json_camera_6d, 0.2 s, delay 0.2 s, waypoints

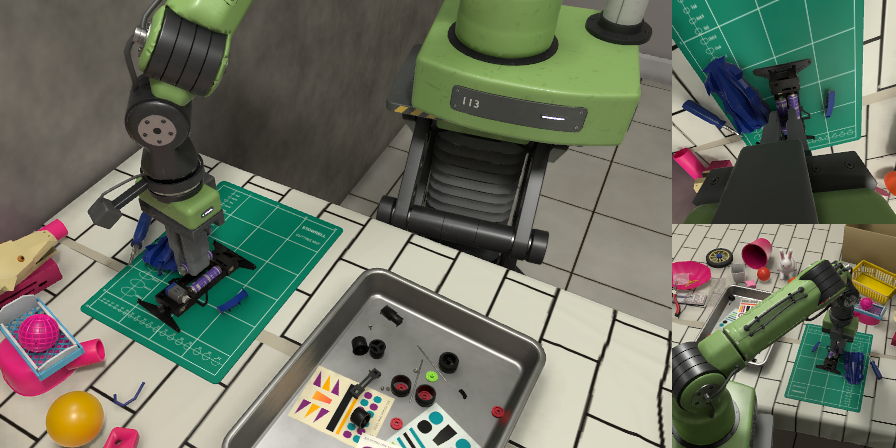R -185 44 805, -1 73 69, 79 42 -44, 13. Camera 630, 1 -73 -69
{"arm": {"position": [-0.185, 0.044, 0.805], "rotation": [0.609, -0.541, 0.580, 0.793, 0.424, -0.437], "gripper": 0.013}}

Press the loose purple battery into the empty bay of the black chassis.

{"arm": {"position": [-0.185, 0.048, 0.808], "rotation": [0.601, -0.545, 0.585, 0.799, 0.420, -0.430], "gripper": 0.009}}
